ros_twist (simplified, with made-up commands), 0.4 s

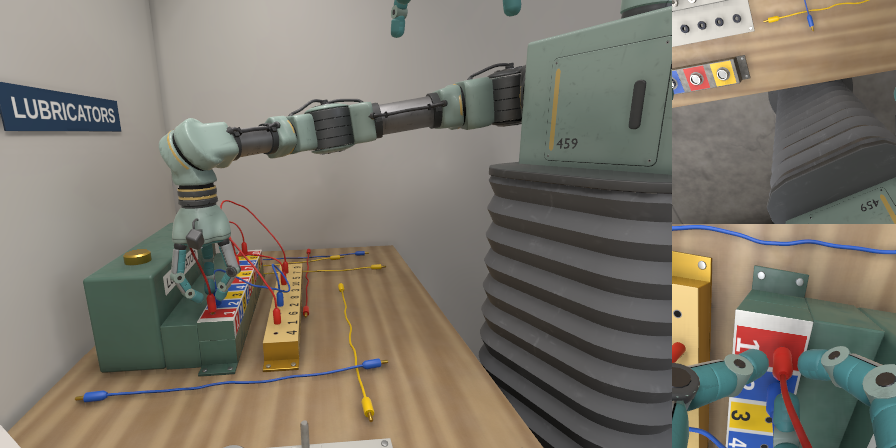R 646 -274 127, -1 0 -100, 76 -65 -1, 25, tips 0 -20 147, 17 9 146, -18 13 148. L 382 -22 519, 0 0 -100, 0 -100 0, 142, tips 0 82 147, 71 -41 147, -71 -41 147. Base. Camera 689 376 384, -39 -89 -23, -91 40 -3

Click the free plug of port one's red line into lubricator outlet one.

right_twist: {linear: {x: -0.003, y: -0.002, z: 0.001}, angular: {x: 0.00, y: 0.00, z: 0.00}}
right_gripper: {position: 0.009}
right_thumb: {thumb_x: 0.000, thumb_y: 0.019, thumb_z: 0.000}
right_index: {index_x: -0.014, index_y: -0.008, index_z: 0.000}
right_middle: {middle_x: 0.022, middle_y: -0.017, middle_z: -0.001}
left_twist: {linear: {x: 0.000, y: 0.000, z: 0.000}, angular: {x: 0.00, y: 0.00, z: 0.00}}
left_gripper: {position: 0.142}
left_thumb: {thumb_x: 0.000, thumb_y: 0.000, thumb_z: 0.000}
left_index: {index_x: 0.000, index_y: 0.000, index_z: 0.000}
left_middle: {middle_x: 0.000, middle_y: 0.000, middle_z: 0.000}
cmd_vel: {linear: {x: 0.000, y: 0.000}, angular: {z: 0.000}}
